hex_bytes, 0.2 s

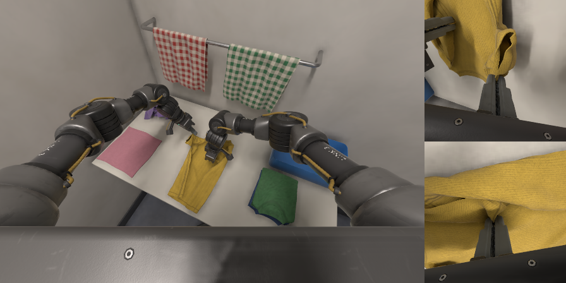R 2 738 387, -8 100 4, -42 0 -91, 2. L -96 659 503, 46 89 1, -66 34 67, 2. Base. Head 0 56. Camera 759, 0 83 56, 100 0 0

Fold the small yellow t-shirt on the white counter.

7ED7E77C28137DD83AFBE800800800800800800FF7800800800800800
